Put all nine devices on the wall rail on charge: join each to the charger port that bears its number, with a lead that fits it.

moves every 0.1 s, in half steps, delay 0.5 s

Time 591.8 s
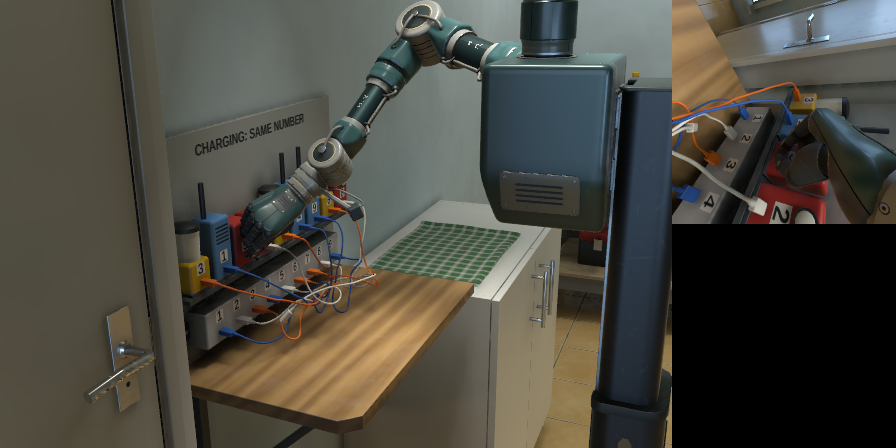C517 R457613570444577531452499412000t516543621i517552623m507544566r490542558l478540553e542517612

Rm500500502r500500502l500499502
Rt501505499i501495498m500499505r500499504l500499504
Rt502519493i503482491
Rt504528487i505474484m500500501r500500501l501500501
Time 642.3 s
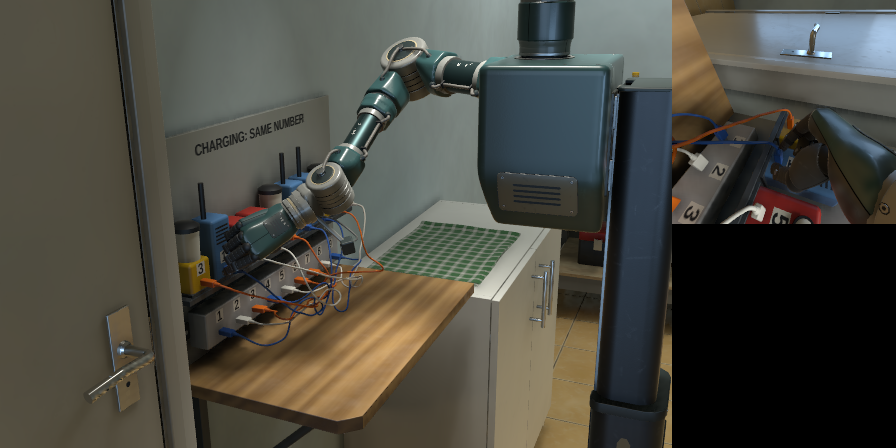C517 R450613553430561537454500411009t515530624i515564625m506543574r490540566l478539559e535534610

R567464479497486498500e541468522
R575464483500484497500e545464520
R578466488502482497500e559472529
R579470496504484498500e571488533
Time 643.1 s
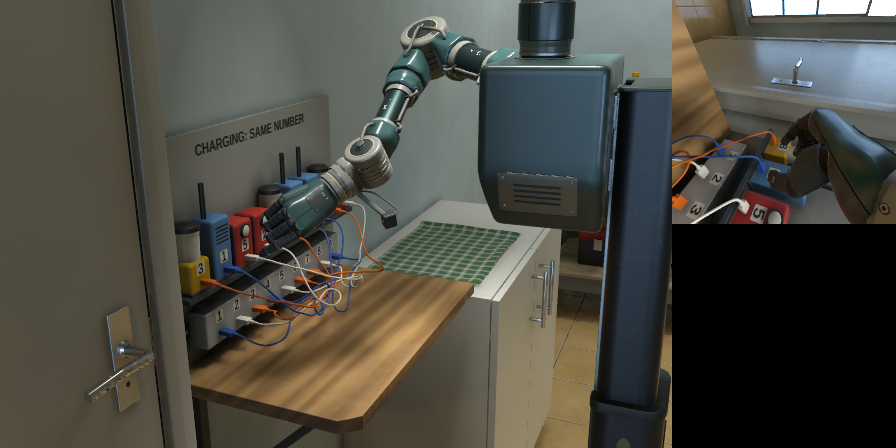C517 R470601547427563528464500407024t515520624i515575625m506543574r490540566l478539559e545524615

R516496502498502499500e527502508
Re512498504
hold
hold
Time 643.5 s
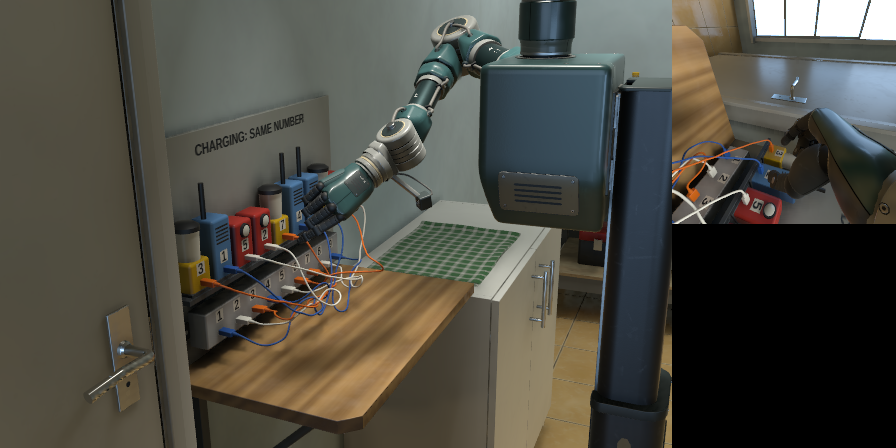C517 R486596548426564523471501404025t515519624i515575625m506543575r490540566l478539559e561524622

hold
hold
hold
hold
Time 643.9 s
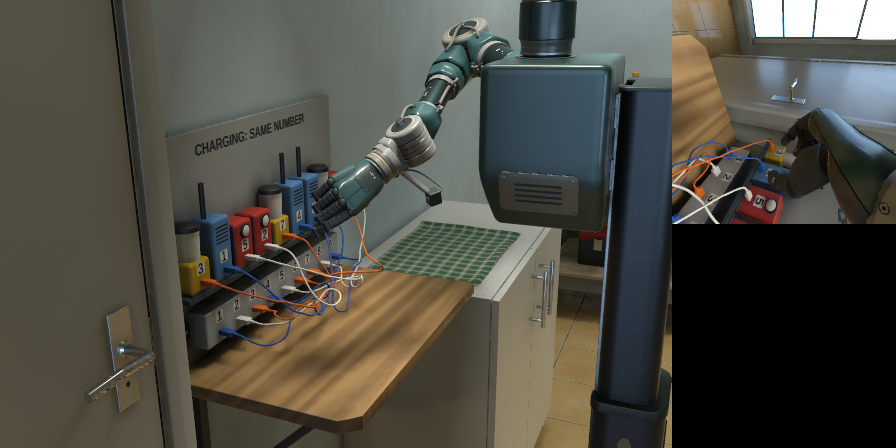C517 R488595549427564523470500405025t515519624i515575625m506543575r490540566l478539559e566526624

hold
hold
hold
hold
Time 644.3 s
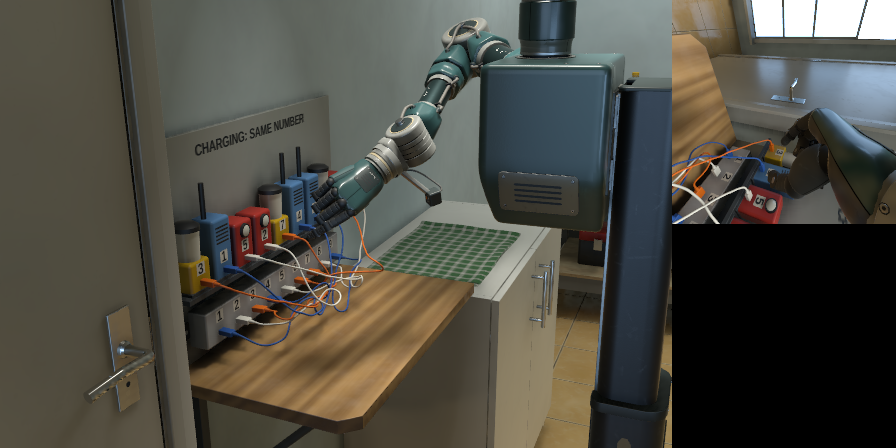C517 R488595549427564523470500405025t515519624i515575625m506543575r490540566l478539559e566525624

hold
hold
hold
hold
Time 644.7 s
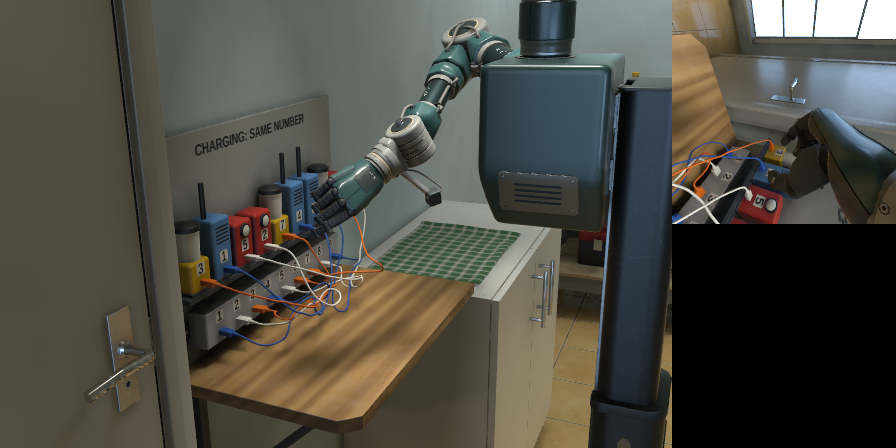C517 R488595549427564523470500405025t515519624i515575625m506543575r490540566l478539559e566525624

done
